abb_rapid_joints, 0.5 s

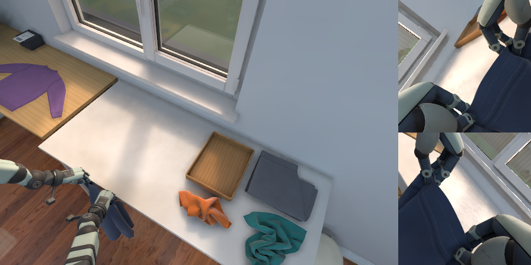R joints 69 25 65 73 2 22 -74, 594 -61 54, 16 19 -97, 92 34 22, 0, tips 15 43 100, 19 50 106, 7 47 105, -11 42 102. L joints 94 -8 2 73 -13 27 -19, 606 65 69, 19 -8 -98, -89 41 -21, 0, tips 16 -45 100, 19 -50 107, 3 -39 102, -11 -39 102. Torso joints 843. Base. Camera 457 -521 1028, 54 25 -80, 50 -86 7
T_ROB_R: MoveAbsJ [69.5,25.1,65.0,73.3,2.3,22.4,-73.6], vmax, fine, tool0;
T_ROB_R: g_MoveTo 0.0;
T_ROB_R: Set_thumb [15.4,42.8,100.0];
T_ROB_R: Set_index [19.3,49.6,105.9];
T_ROB_R: Set_middle [7.0,46.8,105.1];
T_ROB_R: Set_ring [-10.9,41.9,102.4];
T_ROB_L: MoveAbsJ [93.8,-7.6,2.2,73.5,-13.0,26.8,-18.9], vmax, fine, tool0;
T_ROB_L: g_MoveTo 0.0;
T_ROB_L: Set_thumb [15.8,-45.4,100.4];
T_ROB_L: Set_index [18.6,-50.1,106.7];
T_ROB_L: Set_middle [3.3,-39.0,102.4];
T_ROB_L: Set_ring [-10.9,-38.7,102.4];
Set_torso [843.5];
Set_base [0.0,0.0,0.0];

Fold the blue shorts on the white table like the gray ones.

T_ROB_R: MoveAbsJ [67.6,19.6,64.6,63.7,0.3,19.2,-73.9], vmax, fine, tool0;
T_ROB_R: Set_thumb [19.1,69.6,79.2];
T_ROB_R: Set_index [15.9,22.7,91.3];
T_ROB_R: Set_middle [4.3,34.0,98.0];
T_ROB_R: Set_ring [-10.9,41.8,102.4];
T_ROB_L: MoveAbsJ [88.1,-6.3,0.5,64.0,-14.6,24.7,-19.7], vmax, fine, tool0;
T_ROB_L: g_MoveTo 0.4;
T_ROB_L: Set_thumb [19.7,-74.2,77.5];
T_ROB_L: Set_index [15.5,-19.1,90.6];
T_ROB_L: Set_middle [4.0,-33.4,98.5];
T_ROB_L: Set_ring [-10.9,-39.2,102.4];
Set_base [0.2,0.0,0.0];
